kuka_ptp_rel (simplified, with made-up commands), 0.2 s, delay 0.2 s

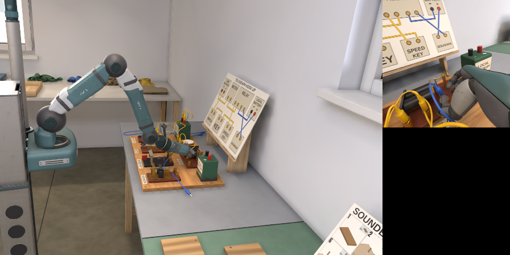R joints 6 42 118 -40 64, 675 -26 69, 61 48 -63, 62 -79 0, 11, tips 17 29 107, 17 65 108, 6 43 74. Torso joints 649. Base. Camera 38 -1443 755, 39 86 -33, 92 -39 7

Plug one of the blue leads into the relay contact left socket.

PTP_REL {A1 -0.33, A2 -0.17, A3 -0.43, A4 0.59, A5 0.04}
GRIP(10.4)
